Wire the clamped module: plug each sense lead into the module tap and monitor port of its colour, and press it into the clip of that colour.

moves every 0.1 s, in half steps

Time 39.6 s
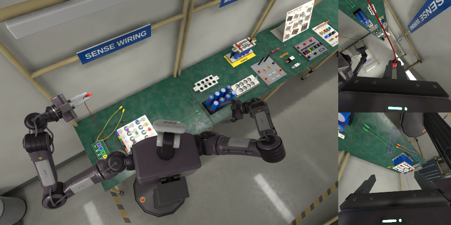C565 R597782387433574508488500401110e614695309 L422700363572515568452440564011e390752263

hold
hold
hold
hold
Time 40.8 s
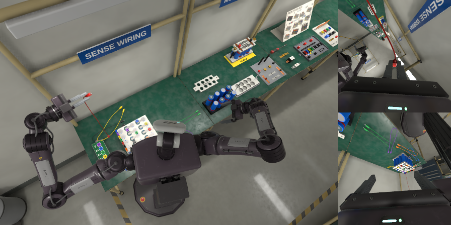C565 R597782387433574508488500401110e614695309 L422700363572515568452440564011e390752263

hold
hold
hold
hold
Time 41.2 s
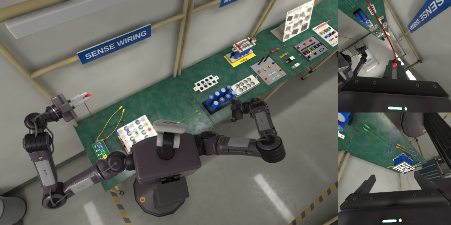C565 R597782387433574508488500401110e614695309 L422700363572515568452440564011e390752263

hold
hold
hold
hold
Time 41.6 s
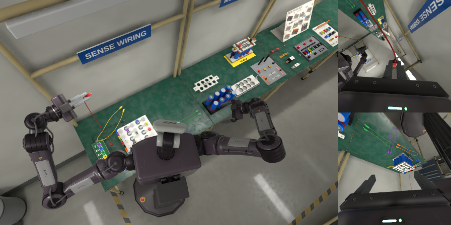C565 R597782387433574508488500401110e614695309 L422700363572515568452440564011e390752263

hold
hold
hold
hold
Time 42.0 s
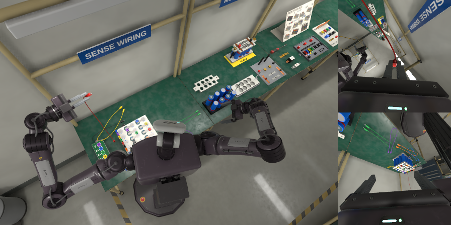C565 R597782387433574508488500401110e614695309 L422700363572515568452440564011e390752263

hold
hold
hold
hold
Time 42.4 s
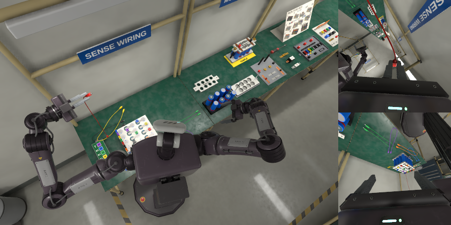C565 R597782387433574508488500401110e614695309 L422700363572515568452440564011e390752263

hold
hold
hold
hold
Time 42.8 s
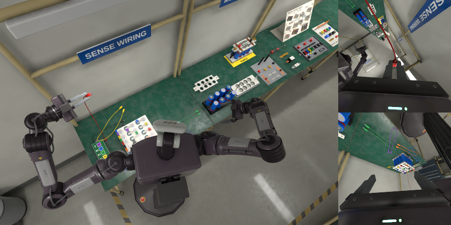C565 R597782387433574508488500401110e614695309 L422700363572515568452440564011e390752263

hold
hold
hold
hold
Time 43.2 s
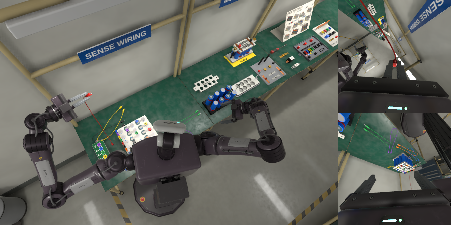C565 R597782387433574508488500401110e614695309 L422700363572515568452440564011e390752263

hold
hold
hold
hold
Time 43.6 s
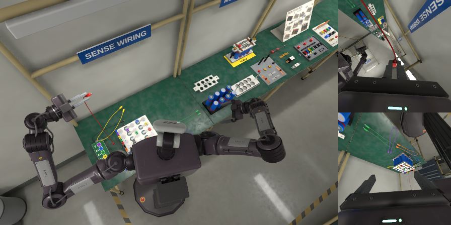C565 R597782387433574508488500401110e614695309 L422700363572515568452440564011e390752263

hold
hold
hold
hold
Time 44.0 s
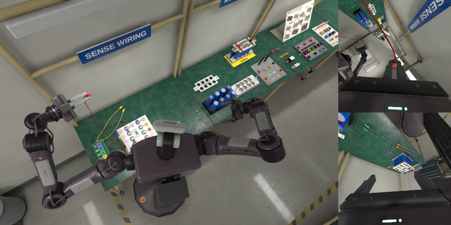C565 R597782387433574508488500401110e614695309 L422700363572515568452440564011e390752263

hold
hold
hold
hold
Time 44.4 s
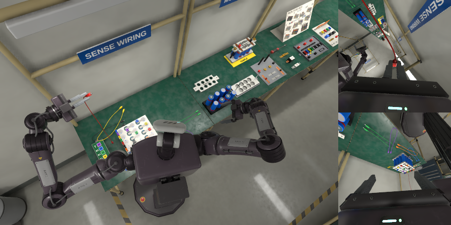C565 R597782387433574508488500401110e614695309 L422700363572515568452440564011e390752263

hold
hold
hold
hold
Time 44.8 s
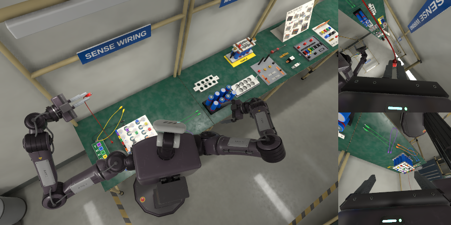C565 R597782387433574508488500401110e614695309 L422700363572515568452440564011e390752263

hold
hold
hold
hold
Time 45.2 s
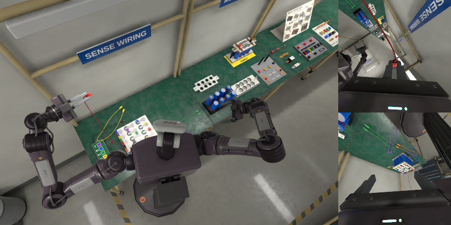C565 R597782387433574508488500401110e614695309 L422700363572515568452440564011e390752263

hold
hold
hold
hold
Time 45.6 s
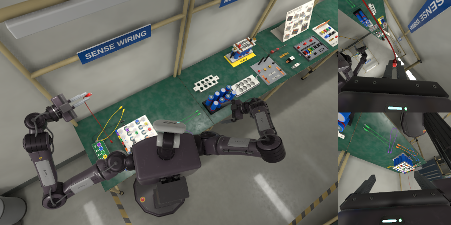C565 R597782387433574508488500401110e614695309 L422700363572515568452440564011e390752263

hold
hold
hold
hold
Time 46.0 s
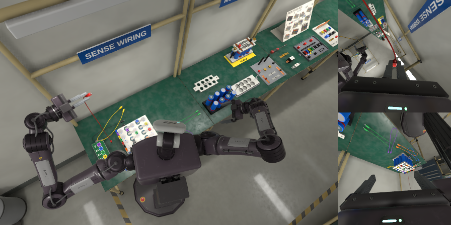C565 R597782387433574508488500401110e614695309 L422700363572515568452440564011e390752263

hold
hold
hold
hold
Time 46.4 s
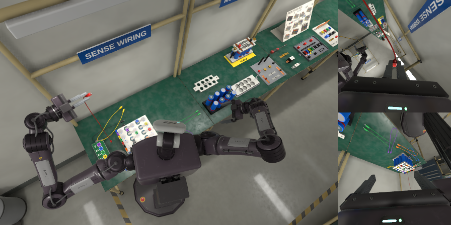C565 R597782387433574508488500401110e614695309 L422700363572515568452440564011e390752263

hold
hold
hold
hold
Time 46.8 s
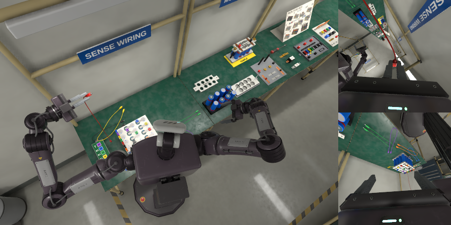C565 R597782387433574508488500401110e614695309 L422700363572515568452440564011e390752263

L501468498504494498500
L503432499509486494500
L506398502513478492500
L505376503515474488500e467472569
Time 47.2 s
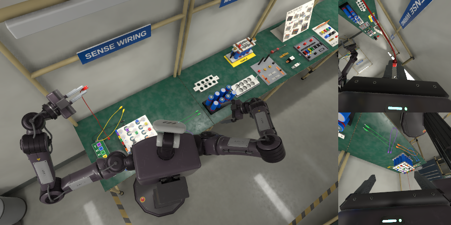C565 R597782387433574508488500401110e614695309 L422684364564507577442438554011e387749268

L506366506516472486500e463460602
L508372510516472486500
L532418547510482492500
L561470587
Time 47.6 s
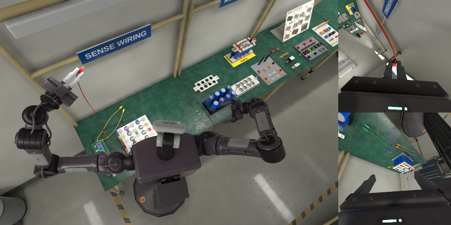C565 R597782386433574508488500401110e614695309 L425663369552496585431439539011e380739293

L575496608501498498500
L577500609
L575500605
L575498605
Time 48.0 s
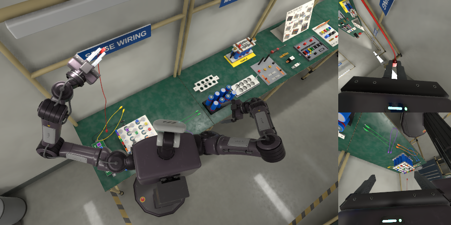C565 R597783387433574508488500401110e614695308 L442662393551495586430440538011e381732313

L575500605e525472583
L575500605
L574498607
L574498607
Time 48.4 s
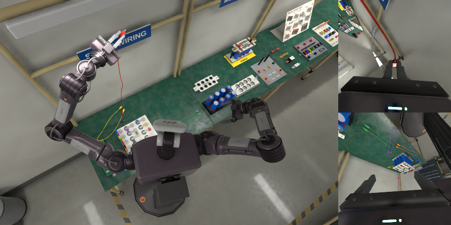C565 R597783387433574508488500401110e614695308 L460662421551495586430440538011e389726332

L574500607
L570502602
L550530578
L526564545e501532517
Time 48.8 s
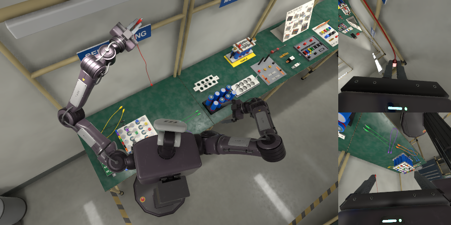C565 R598783387433574508488500401110e614694308 L474667441551495586430439538011e399723347

L499598516e474558493
L481618492e458576473
L478630486e453582458
L482630488
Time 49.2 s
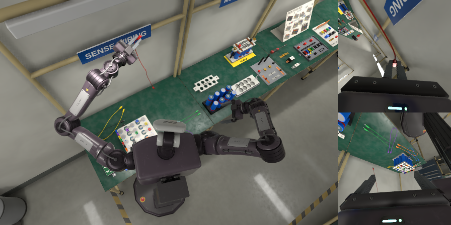C565 R597782387433574508488500401110e614695308 L471694441551495586430440538011e391738341

L488630490
L488630490
L474620481
L457602470e473532420
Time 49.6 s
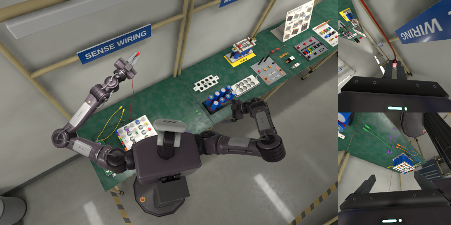C565 R598783387433574508488500401110e614695308 L467721438551495586430440538011e384752329

L427570451e470508392
L399542435e473488366
L390530427
L390528427
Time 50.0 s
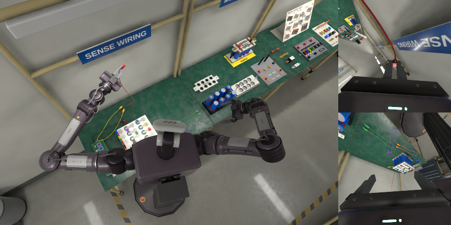C565 R597782386433574508488500401110e614694308 L446731424551495586430439538011e379750301

L389528428
L391528429
L390528431e535452399
L388530430e537462417
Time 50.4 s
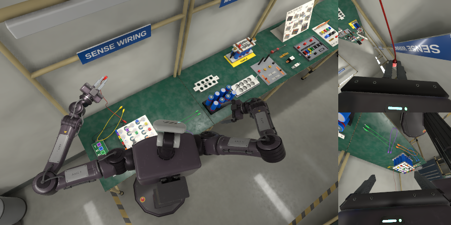C565 R597783387433574508488500401110e614695309 L422738409551495586430439538011e385739274

L389528428e535472435
L389528428
L395530430501502503500
L409536434503502509500
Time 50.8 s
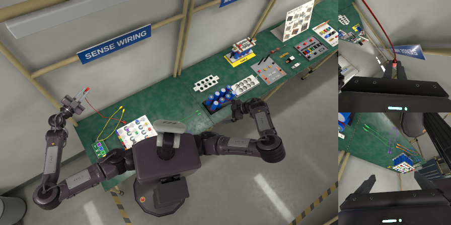C565 R597782387433574508488500401110e614695309 L400745394551495586432438538011e392733262

L448552437510506528500
L487570439516510549500
L506580439520512561500
L511584435523512565500
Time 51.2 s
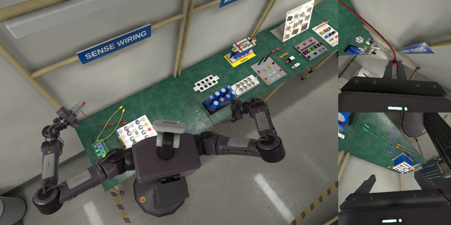C565 R597782387433574508488500401110e614695309 L396761380557505582462413532011e395728259

L511586435524514566500
L509586434524514566500
L507588433526518567500
L507588433527522565500
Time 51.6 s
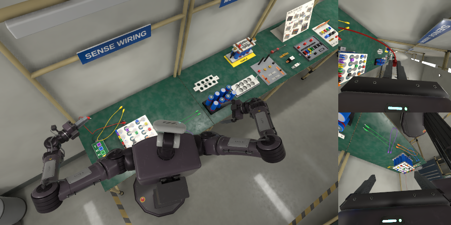C565 R597782387433574508488500401110e614695309 L398780366561519577512402515011e398719261

L509588434527526561500
L510586433529528559500
L510586433530530560500
L508588432529532559500
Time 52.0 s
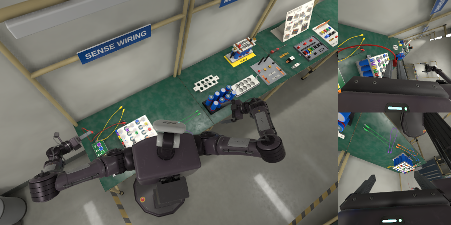C565 R597782387433574508488500401110e614695309 L400799352565532569554417487011e395713269

L507588433530534557500
L507586433532536554500
L508586432534540551500
L510586430533542548500
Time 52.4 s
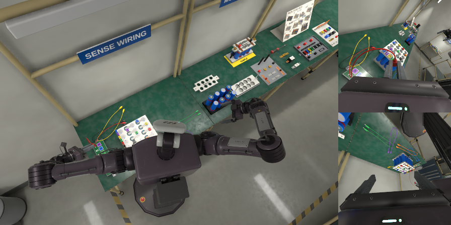C565 R597782387433574508488500401110e614695309 L401819337568542560573450452011e390715280

L508586432533544548500
L507586433533544545500
L507588438531542541500
L507594445527536536500
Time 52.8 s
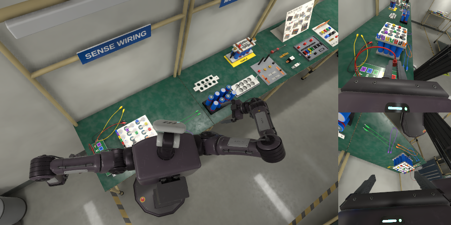C565 R597782387433574508488500401110e614695309 L403838323570552549563487423011e384724288

L504608460518526528500
L502622475511516516500
L501622487506508509500
L502608494
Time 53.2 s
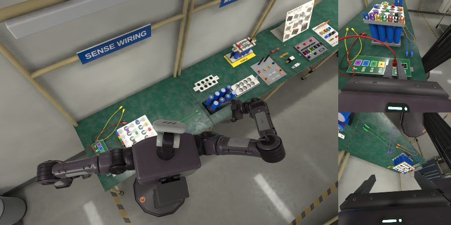C565 R597782387433574508488500401110e614695309 L403864319570555546555500416011e381745286

L501582498
L502558501
L502530501
hold
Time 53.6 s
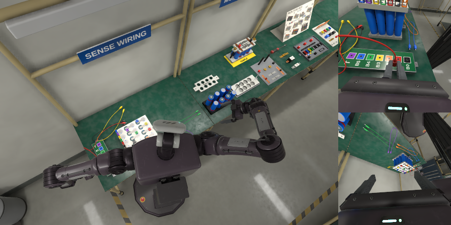C565 R597782387433574508488500401110e614695309 L403875319569556546555500416011e382758284

hold
L499498497
hold
hold
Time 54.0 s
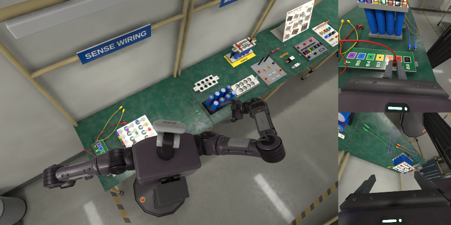C565 R597782387433574508488500401110e614695309 L403875319569556546555500416011e382758284

L522500502
L542504506
L543506507
L539508506
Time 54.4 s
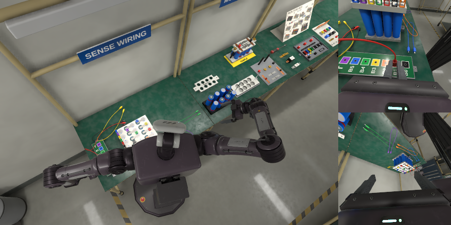C565 R597782387433574508488500401110e614695309 L410876320569556546555500416011e382757284

L528514504
L517518504
L508516503499500502500
L506514502
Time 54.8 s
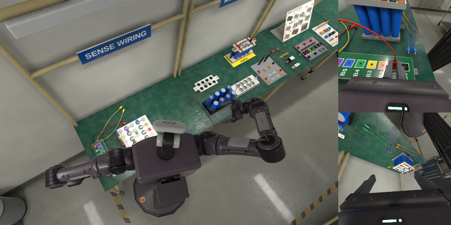C565 R597782387433574508488500401110e614695309 L414880321569556545555500416011e382760283

L504518500
L503524499
L504528498
L504532498
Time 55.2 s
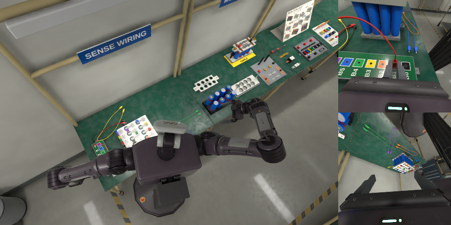C565 R598782386433574508488500401110e614695309 L414882321570554546555501416011e383764283

hold
L501526498
hold
hold
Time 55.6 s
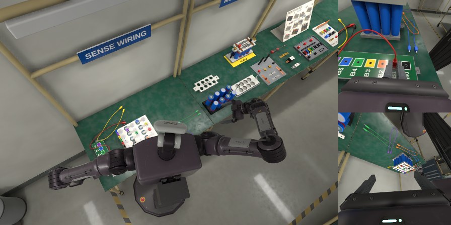C565 R598783386433574508488500401110e614695309 L414883321570554546554501416011e384766283

hold
hold
L501508498
L499498497
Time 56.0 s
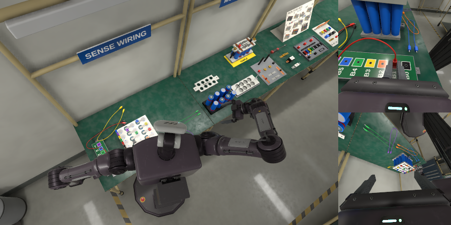C565 R598783386433574508488500401110e614695309 L414883321570555546555500416011e384765283

L499494497
hold
hold
hold
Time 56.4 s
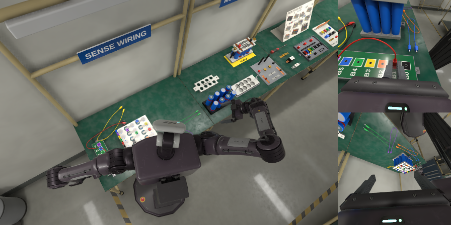C565 R597782387433574508488500401110e614695308 L414883322569557545555500416011e383763283

L499498497
L499500497501500498510
L499500497501500498507
hold
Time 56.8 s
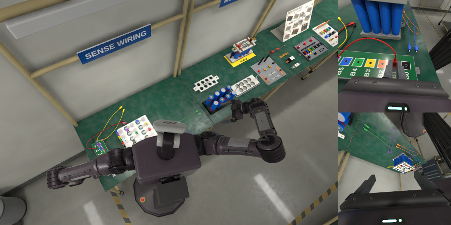C565 R597782387433574508488500401110e614695309 L414883322569556546555500416011e383764283

hold
hold
hold
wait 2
L498496496
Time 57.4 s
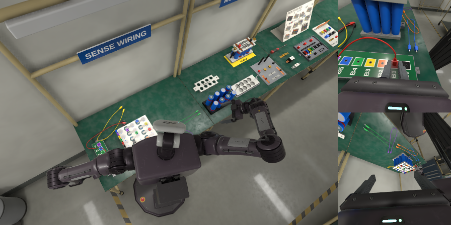C565 R597782387433574508488500401110e614695309 L414883321569556546555500416018e383764283

L486478489
L473454483497498498500
L470422490491490492500
L481394504484482485503
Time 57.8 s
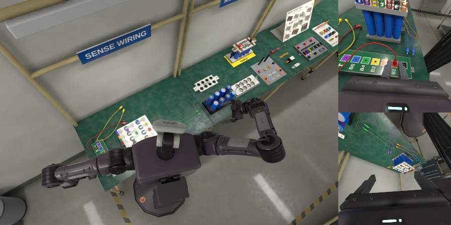C565 R597782387433574508488500401110e614695309 L408870319569556546559494420018e381755284

L500384526478474479500
L520382546473468475500
L532388557470466473500
L537398564470466473500e518406509
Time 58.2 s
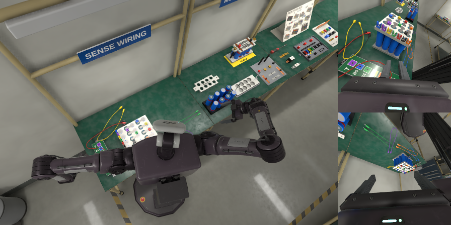C565 R597782387433574508488500401110e614695309 L412846330567554550572466440021e381732289

L545422581466464476500
L552450596462462478500
L557476603459464478500
L559494607460466481500
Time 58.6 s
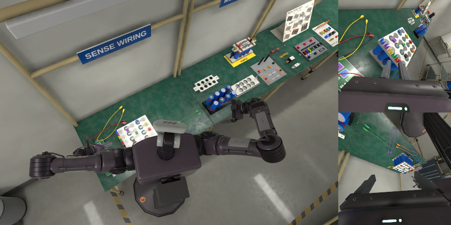C565 R597783387433574508488500401110e614695309 L424837351562559552577441474021e385721289

L558500609459466486500
L558502606457464489500
L555504600459464493500
L550504592462466497500
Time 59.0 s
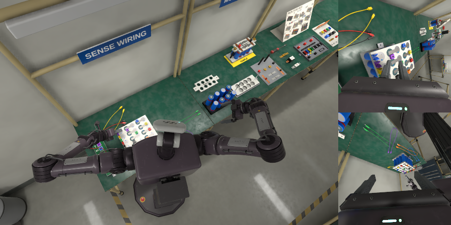C565 R597782387433574508488500401110e614695309 L437838375554569548573433514021e381734288

L543502585462468499500
L539502580462468499500e508676536
L539504575464468501500
L547504583463468502500
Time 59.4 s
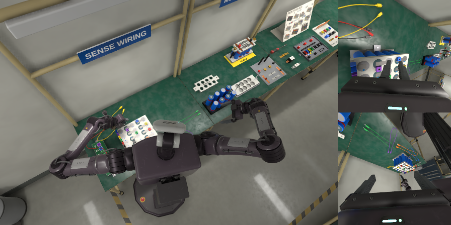C565 R597782387433574508488500401110e614695308 L445838393544581539565442549021e383770296

L550506585457466503500
L551518583456462509500e566562674
L547538578456456517500e570512676
L540554567457456522500e574482662
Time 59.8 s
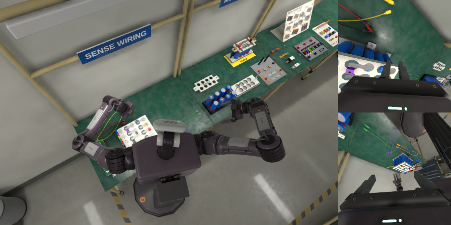C565 R597783387433574508488500401110e614695308 L455843410530593523551464578021e396785331

L530562553461460523500e579468639
L521558542468466520500e576462611
L514550533476472515500e574464588
L511538524482478512500e566474564
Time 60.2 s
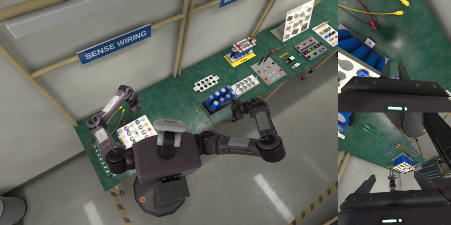C565 R598783387433574508488500401110e614695308 L461857421511599502529495595021e413778356

L506526516487484508500e554482545
L502514508492490505500
hold
hold
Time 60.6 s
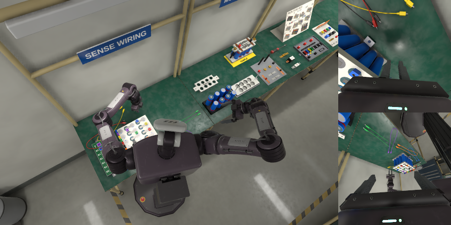C565 R598783387433574508488500401110e614694308 L461860423507600498523500597021e420775362

L499498497
hold
B500498505
B501494518
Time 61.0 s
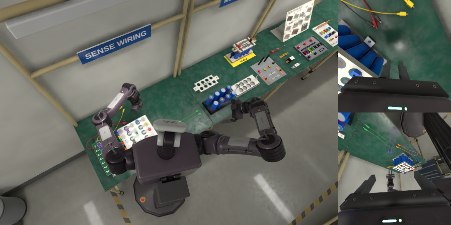C565 R597782388433574507489500401110e614694309 L460860422507600498522500597021e420775362

B502488535
B503483550
B504480560
B505479565
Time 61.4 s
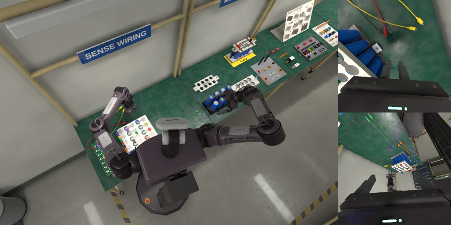C565 R589783403433574496505500400110e618695326 L448860416508600499507500600021e418775351

B505479563
B504481557
B503485546
B502490530
